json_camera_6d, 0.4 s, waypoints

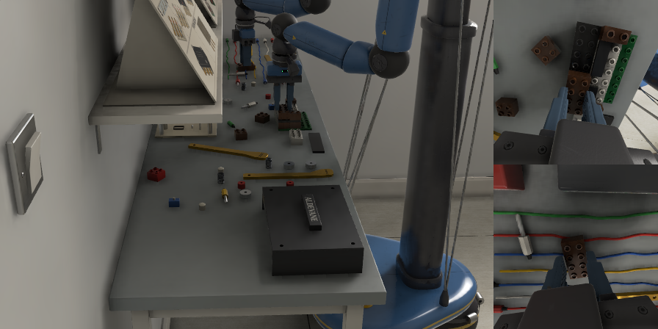R -4 -372 2439, 0 91 42, -24 -41 88, 31. L 103 -169 1921, 0 90 44, 100 -3 5, 24. Base. Camera 1505, -1 -91 -42
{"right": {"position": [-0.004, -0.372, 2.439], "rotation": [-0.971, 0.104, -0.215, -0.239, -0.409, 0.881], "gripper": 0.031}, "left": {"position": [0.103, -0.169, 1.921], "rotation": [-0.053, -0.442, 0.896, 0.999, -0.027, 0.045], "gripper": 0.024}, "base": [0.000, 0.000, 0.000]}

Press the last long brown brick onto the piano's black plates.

{"right": {"position": [-0.004, -0.372, 2.440], "rotation": [-0.971, 0.104, -0.215, -0.239, -0.409, 0.881], "gripper": 0.013}, "left": {"position": [0.103, -0.159, 1.926], "rotation": [-0.053, -0.442, 0.896, 0.999, -0.028, 0.045], "gripper": 0.014}, "base": [0.000, 0.000, 0.000]}
